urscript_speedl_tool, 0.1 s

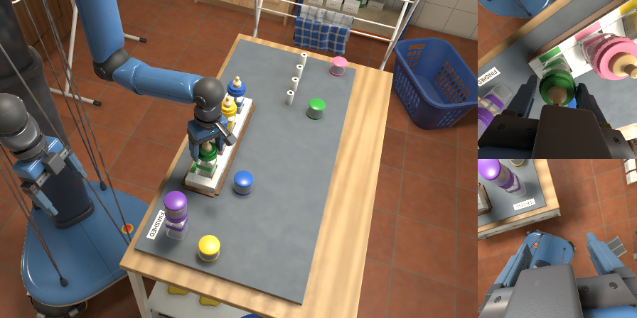R -317 840 527, 30 95 -13, -40 0 -92, 94. L -17 972 758, 0 100 0, 86 0 51, 66. Base. Camera 1950, 6 80 60, 100 -7 0

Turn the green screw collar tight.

speedl(in_tool([0.000, 0.000, 0.000, 0.00, 0.00, 0.00]), a=5) # right
rq_move(0) # right
speedl(in_tool([0.009, 0.001, 0.003, 0.01, 0.00, -0.06]), a=5) # left
rq_move(138) # left
set_base([0.000, 0.000, 0.00])
